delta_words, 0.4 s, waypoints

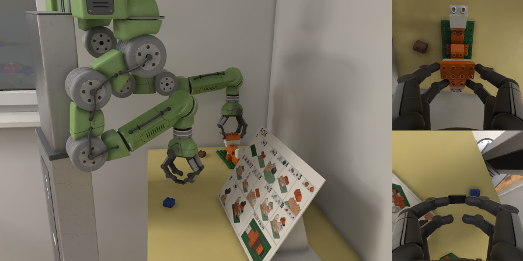R -38 539 1064, 0 100 0, -92 0 39, 25, tips 19 -21 131, 18 21 131, -18 16 129, -18 -16 130. L 161 548 1523, 0 100 -7, -97 -2 -25, 64, tips 18 40 146, 18 -41 146, -18 -25 146, -18 24 146. Base. Camera 654, 0 33 94, 100 -1 0

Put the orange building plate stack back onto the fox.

R right 0 tipaway 0 close 15t500504498i501494498m500499500r500501499 L right 0 tipaway 0 open 13t500506500i500495500m500480501r500522501 B500500500
